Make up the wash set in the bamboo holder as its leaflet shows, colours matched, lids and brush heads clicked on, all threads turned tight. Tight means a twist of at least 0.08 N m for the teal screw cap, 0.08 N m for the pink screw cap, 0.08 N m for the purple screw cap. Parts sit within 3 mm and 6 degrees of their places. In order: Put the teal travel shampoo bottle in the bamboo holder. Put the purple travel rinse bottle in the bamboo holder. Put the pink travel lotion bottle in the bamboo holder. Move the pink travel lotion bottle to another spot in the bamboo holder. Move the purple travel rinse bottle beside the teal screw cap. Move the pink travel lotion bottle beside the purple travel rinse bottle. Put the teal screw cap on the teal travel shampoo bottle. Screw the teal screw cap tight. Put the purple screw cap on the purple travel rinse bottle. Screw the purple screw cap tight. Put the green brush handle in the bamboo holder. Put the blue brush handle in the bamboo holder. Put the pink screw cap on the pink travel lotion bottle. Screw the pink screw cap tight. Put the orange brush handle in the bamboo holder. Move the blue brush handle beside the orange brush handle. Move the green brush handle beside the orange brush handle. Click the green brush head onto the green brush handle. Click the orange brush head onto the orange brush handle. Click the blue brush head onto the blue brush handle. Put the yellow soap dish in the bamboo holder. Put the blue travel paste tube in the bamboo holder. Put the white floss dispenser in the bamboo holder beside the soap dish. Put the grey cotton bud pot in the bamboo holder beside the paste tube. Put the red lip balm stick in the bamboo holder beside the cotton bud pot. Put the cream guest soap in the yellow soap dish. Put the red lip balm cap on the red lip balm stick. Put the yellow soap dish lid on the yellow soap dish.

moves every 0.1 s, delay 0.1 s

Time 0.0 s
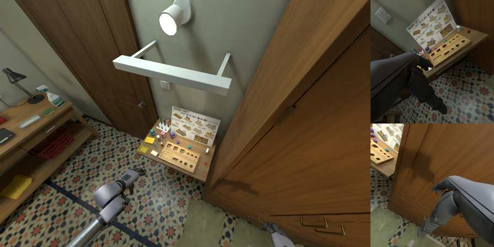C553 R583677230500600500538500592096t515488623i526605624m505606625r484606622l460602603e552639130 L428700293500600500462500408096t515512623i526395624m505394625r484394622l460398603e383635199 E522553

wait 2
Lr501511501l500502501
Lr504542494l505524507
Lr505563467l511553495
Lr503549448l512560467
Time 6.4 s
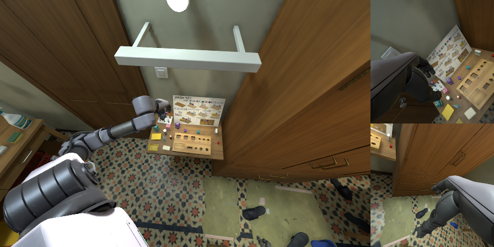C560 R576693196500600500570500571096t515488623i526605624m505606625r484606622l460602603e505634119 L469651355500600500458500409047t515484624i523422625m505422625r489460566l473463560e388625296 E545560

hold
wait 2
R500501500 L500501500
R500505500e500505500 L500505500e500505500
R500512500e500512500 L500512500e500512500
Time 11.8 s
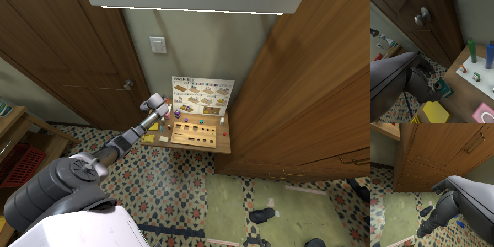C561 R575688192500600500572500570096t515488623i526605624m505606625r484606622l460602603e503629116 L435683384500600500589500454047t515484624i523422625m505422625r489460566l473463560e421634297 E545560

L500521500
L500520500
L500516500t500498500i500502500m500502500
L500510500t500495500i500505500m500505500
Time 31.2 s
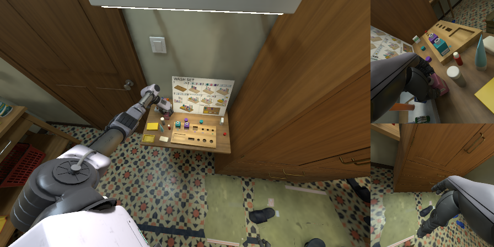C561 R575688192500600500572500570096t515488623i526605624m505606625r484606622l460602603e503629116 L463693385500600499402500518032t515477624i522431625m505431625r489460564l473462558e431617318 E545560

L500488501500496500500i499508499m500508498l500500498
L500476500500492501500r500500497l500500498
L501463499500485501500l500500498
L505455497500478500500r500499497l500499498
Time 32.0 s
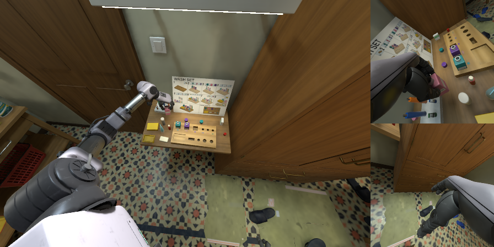C561 R575688192500600500572500570096t515488623i526605624m505606625r484606622l460602603e503629116 L469670382499600500403499478031t515477624i522431626m505431625r488458557l473461553e406619309 E545560

L555483474501468499500
L557492474501468499500
L556500474500468499500
L556506474500468500500
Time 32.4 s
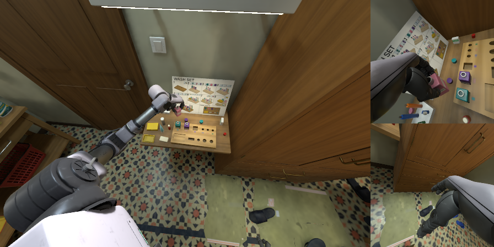C561 R575688192500600500572500570096t515488623i526605624m505606625r484606622l460602603e503629116 L490661372500600500422500438031t515477624i522431626m505431625r488458556l472460551e419634298 E545560

L555516474500468501500
L552526475500468501500
L540536480500471501500
L527541487501475501500
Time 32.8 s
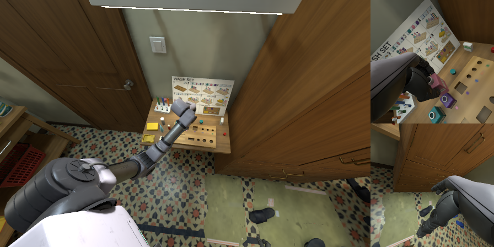C561 R575688192500600500572500570096t515488623i526605624m505606625r484606622l460602603e502629116 L511667361501600500457500410031t515477624i522431626m505431625r488457556l472460551e454644278 E545560

L514538493501481501500
L506530496500488501500
L502519499500493501500
L501509500
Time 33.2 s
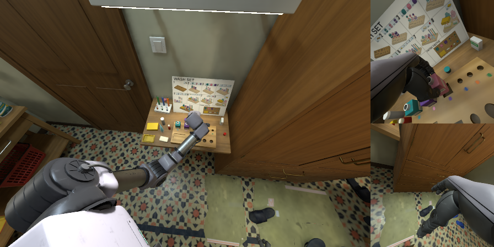C561 R575688192500600500572500570096t515488623i526605624m505606625r484606622l460602603e503629116 L518681357500600500485500401031t515477624i522431626m505431625r488457556l472460551e465643269 E545560

hold
L500501500
hold
hold
hold
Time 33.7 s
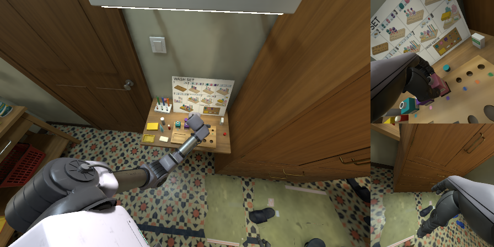C561 R575688192500600500572500570096t515488623i526605624m505606625r484606622l460602603e503629116 L519684357500600500487500401031t515477624i522431626m505431625r488457556l472460551e465643269 E545560

L500501500500501499500
L499503501499501498500
L498505501499501497500
L499506500
L500506499
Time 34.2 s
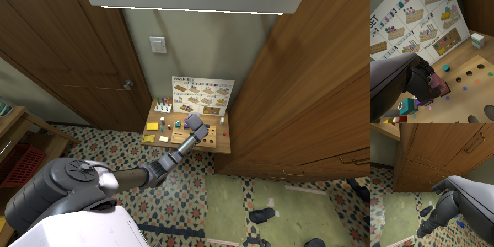C561 R575688192500600500572500570096t515488623i526605624m505606625r484606622l460602603e503629116 L518685358502600500486500401031t515477624i522431626m505431625r488457556l472460551e464644269 E545560

L501505500
L500506500
L500506500
L500506500
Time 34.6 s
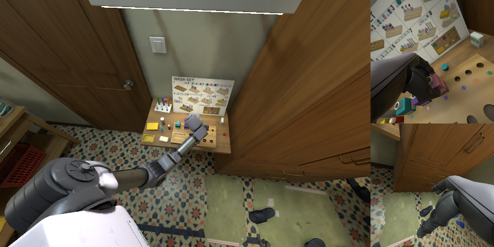C561 R575688192500600500572500570096t515488623i526605624m505606625r484606622l460602603e503629116 L518687358503600499486500401031t515477624i522431626m505431625r488457556l472460551e463644269 E545560

L500505500
L500505500
L500506500
L500506501
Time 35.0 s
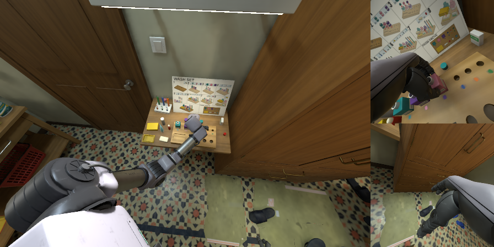C561 R575688192500600500572500570096t515488623i526605624m505606625r484606622l460602603e503629116 L518689358503600499486500401031t515477624i522431626m505431625r488457556l472460551e463644269 E545560

L500505501
L500504500
L500503500
hold
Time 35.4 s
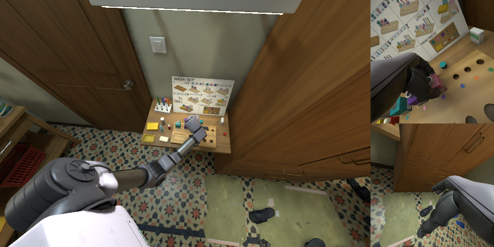C561 R575688192500600500572500570096t515488623i526605624m505606625r484606622l460602603e503629116 L518691358503600499486500401031t515478624i522432625m505432625r488457556l472460551e463644269 E545560

hold
L500500500
hold
hold
hold
L500500500
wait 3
L500501500t501486497i500506498m500505498
L500502500t500494499i500503499m500502499
L500502500500499500500t500501500i500499500m500499500
L500502500
Li500499500m500499500
Lt500501500i500499500m500499500
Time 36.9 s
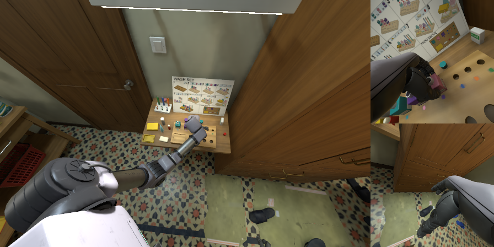C561 R575688192500600500572500570096t515488623i526605624m505606625r484606622l460602603e503629116 L518692358503600500487500401034t514480624i522431625m505430625r488457556l472460551e463644269 E545560

Lt500502500i500498500m500498500
Lt500505500i501494500m500494500r500501502l500501502
Lt501503500r500501505l500501504
Lt501501500r500502507l500501504
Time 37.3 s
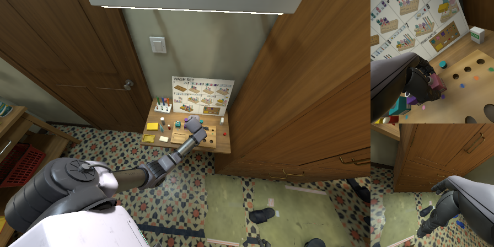C561 R575688192500600500572500570096t515488623i526605624m505606625r484606622l460602603e503629116 L518692358503600499487500401042t514483624i523426625m505426625r488458557l472461552e463644269 E545560

Lt501496500i500503500m500503500r500502508l500501507
Lt500493500i500505500m500505500r500501506
Lm500505500
Lt500495500i500505500m500505500
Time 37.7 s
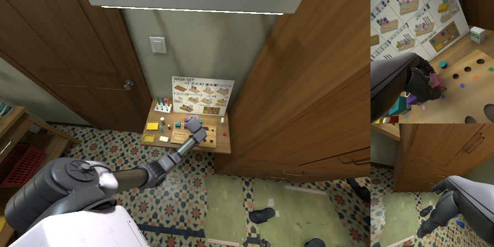C561 R575688192500600500572500570096t515488623i526605624m505606625r484606622l460602603e503629116 L518692358503600499487500401036t515479624i523428625m505428625r489460566l473462559e463644269 E545560

Lt500501500i500505500m500505500
Lt500499500i500501500m500501500
Lt501492498i500501499m500502499r500500499l500500499
Lt501484497i500503499m500504498r500500497l500500497
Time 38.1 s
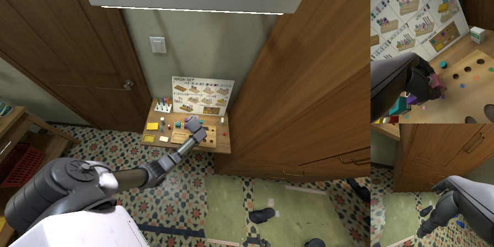C561 R575688192500600500572500570096t515488623i526605624m505606625r484606622l460602603e503629116 L518692358503600500487500401034t515480625i522431626m505431626r489460566l473462560e463644269 E545560

Lt501482496i499507499m500507498
Lt501484496i499508498m500507497r500500497l500500498
Li499509498m500509497r500500497l500500498
Lr500500497l500500498
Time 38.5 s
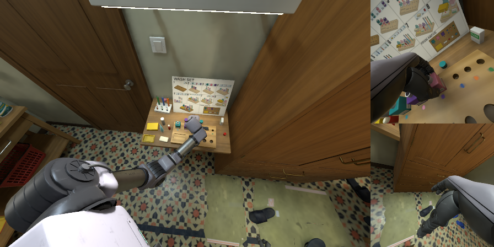C561 R575688192500600500572500570096t515488623i526605624m505606625r484606622l460602603e503629116 L518692358503600499486500401031t515476624i523430625m505430625r489460563l473462557e463644269 E545560

Li499508498r500500497l500500498
L500498500r500499497l500500498
L500490500
L500478500m500508498r500499498l500499498
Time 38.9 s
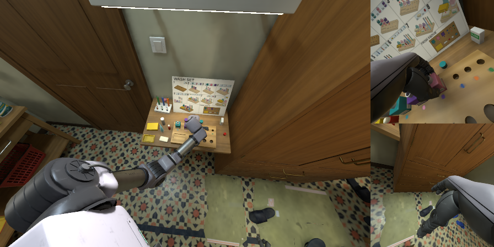C561 R575688192500600500572500570096t515488623i526605624m505606625r484606622l460602603e503629116 L518691358503600499487500401031t515477624i522431625m505431625r488459559l473462554e463644269 E545560

L500464500
L498452499r500499498l500499498
L491447494
L482453488
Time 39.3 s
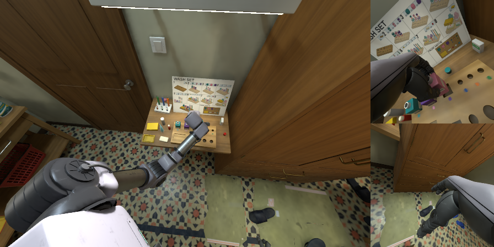C561 R575688192500600500572500570096t515488623i526605624m505606625r484606622l460602603e503629116 L518675357503600500487500401031t515477624i522431625m505431625r488458556l473461552e464643269 E545560

L470477479
L461501473
L457522470
L460531472
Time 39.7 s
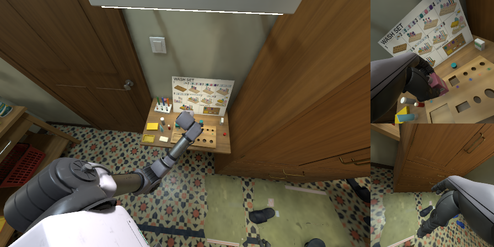C561 R575688192500600500572500570096t515488623i526605624m505606625r484606622l460602603e503629116 L505668348503600500486500401031t515477624i522431625m505431625r488458556l472461551e457647264 E545560

L466533477
L473531481
L482525488
L491518494
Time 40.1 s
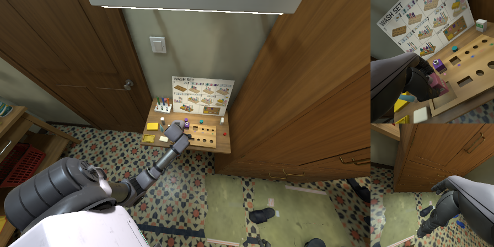C561 R575688192500600500572500570096t515488623i526605624m505606625r484606622l460602603e503629116 L492681339503600500486500401031t515477624i522431625m505431625r488458556l472461551e441650252 E545560

L497511498
L499506499
hold
hold
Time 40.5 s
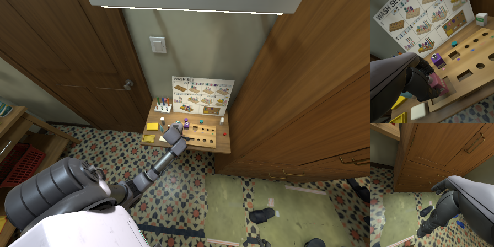C561 R575688192500600500572500570096t515488623i526605624m505606625r484606622l460602603e503629116 L490686338503600499487500401031t515477624i522431625m505431625r488458556l472461551e437650250 E545560

hold
hold
L500500500
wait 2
L500501500
L500504500
L500506500
L500506500
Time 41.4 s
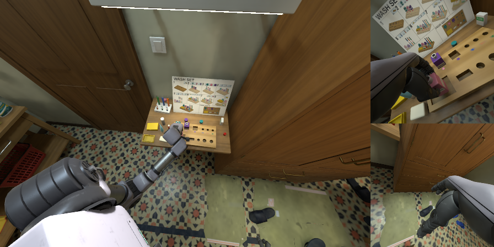C561 R575688192500600500572500570096t515488623i526605624m505606625r484606622l460602603e503629116 L490687338503600499486500401031t515477624i522431625m505431625r488458556l472461551e437650250 E545560

L500504500
L500502500
hold
hold
Lt502488498i500506499m500506498r500499500l500499500
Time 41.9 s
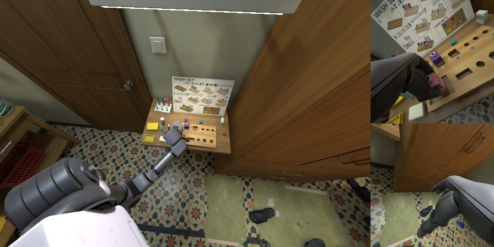C561 R575688192500600500572500570096t515488623i526605624m505606625r484606622l460602603e503629116 L490688338503600499486500401031t515477624i522431625m505431625r488458556l472461551e437650250 E545560

Lt501496499i500502499m500502499
Lt500501500i500499500m500499500r500501500l500501500
Lr500501500l500501500
Li500499500m500499500
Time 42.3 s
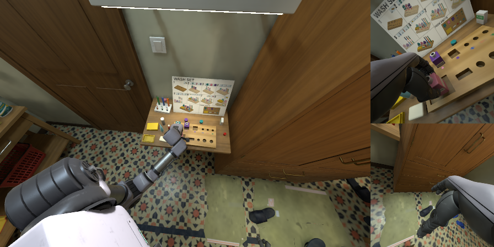C561 R575688192500600500572500570096t515488623i526605624m505606625r484606622l460602603e503629116 L490688338503600499486500401034t515478624i523430625m505429625r488458556l472461551e437650249 E545560

Lt500501500i500499500m500499500
Lt500503500i500497500m500497500
Lt500504500i500496500m500496500
Lt500503500m500496500r500500502l500500502
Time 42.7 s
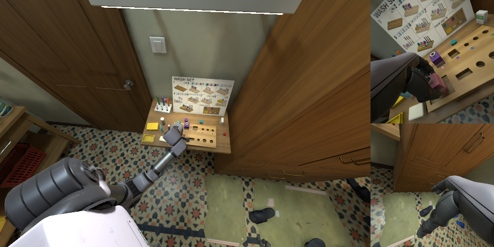C561 R575688192500600500572500570096t515488623i526605624m505606625r484606622l460602603e503629116 L490688338503600499486500401038t515480624i523427625m505427626r488458556l473461551e437650249 E545560

Lt500501500r500501505l500501504
Lr500502506l500501505
Lr500501506l500501505
Lr500501505l500500504
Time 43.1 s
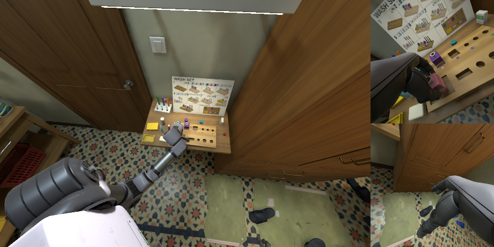C561 R575688192500600500572500570096t515488623i526605624m505606625r484606622l460602603e503629116 L490688338503600499486500401043t515482624i523425625m505424626r489460561l473462556e437650249 E545560

hold
Lr500500502
L500499500
L500491500
L500481502t500502500i500498500m500498500
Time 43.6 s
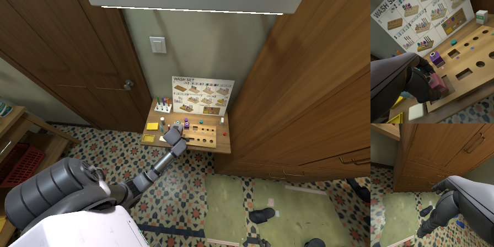C561 R575688192500600500572500570096t515488623i526605624m505606625r484606622l460602603e503629116 L490688338503600499486500401043t515482624i523425625m505424626r489460566l473462559e437650249 E545560

L503471507
L507467515i500498500
L516476529500501501500
L523490540500501502500
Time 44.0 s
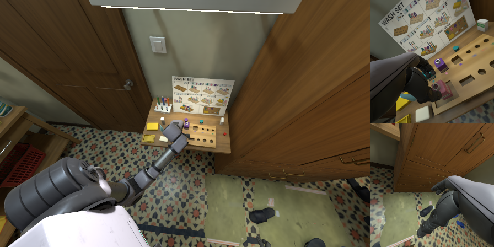C561 R575688192500600500572500570096t515488623i526605624m505606625r484606622l460602603e503629116 L492678341503600500487500401046t515484624i523423625m505422626r489460566l473462559e439650254 E545560

L524500540500500502500
L520505534
L512510522501500501500
L506512512
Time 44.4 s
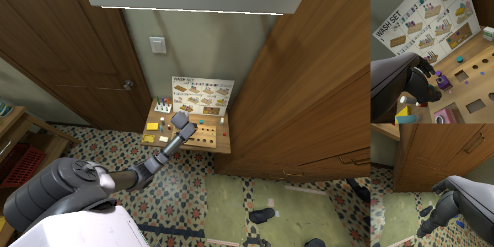C561 R575688192500600500572500570096t515488623i526605624m505606625r484606622l460602603e503629116 L501676356501600499486499401047t515484624i523422625m505422626r489460566l473462559e449647269 E545560

L503510503
L501506501500500500500
hold
hold
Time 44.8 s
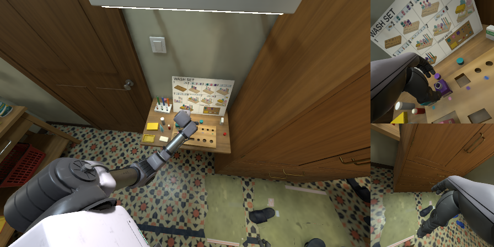C561 R575688192500600500572500570096t515488623i526605624m505606625r484606622l460602603e503629116 L502680360500600500486500401047t515484624i523422625m505422626r489460566l473462559e451646271 E545560

hold
hold
hold
L500507499
L500514499
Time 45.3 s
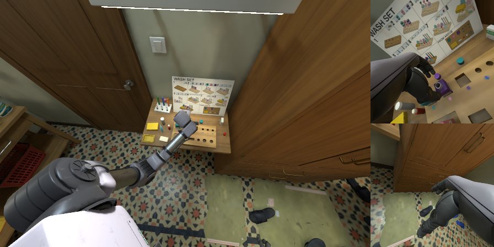C561 R575688192500600500572500570096t515488623i526605624m505606625r484606622l460602603e503629116 L502680360500600500486500401047t515484624i523422625m505422626r489460566l473462559e451646271 E545560

L500520499
L501520500
L500519500
L500515500t500498500i500501500m500502500
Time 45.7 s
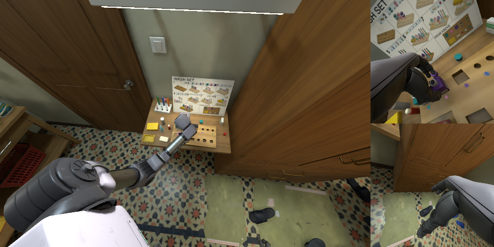C561 R575688192500600500572500570096t515488623i526605624m505606625r484606622l460602603e503629116 L502688360500600500486500401047t515484624i523422625m505422626r489460566l473462559e450647270 E545560

L500510500t500495500i500505500m500506500
L500505500t500495500
L500502500t500496500i500505500m500506500
Lt500496500i500504500m500506500
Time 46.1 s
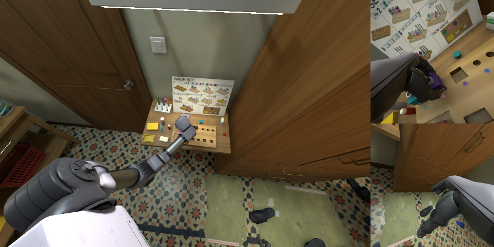C561 R575688192500600500572500570096t515488623i526605624m505606625r484606622l460602603e503629116 L502691359500600500486500401037t515480624i523427625m505427626r489460566l473462559e450647270 E545560

Li500504500m500506500
Lt500501500i500504500m500501499
Lt500499500i500500501m500502499
Lt501492498i500502499m500504498r500500499
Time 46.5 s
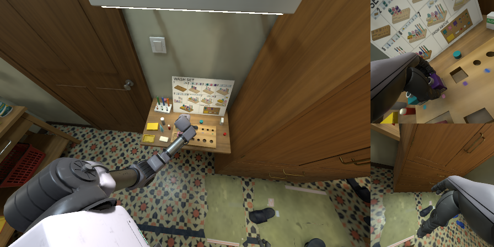C561 R575688192500600500572500570096t515488623i526605624m505606625r484606622l460602603e503629116 L502691360500600500486500401034t515480625i522431625m505431626r489460566l473462559e450647270 E545560

Lt501485497i500504499m500507498r500500497l500500497
Lt501483496i499507498m500508497
L500498500r500500497
L500490500i499508498m500509497r500500497l500500498
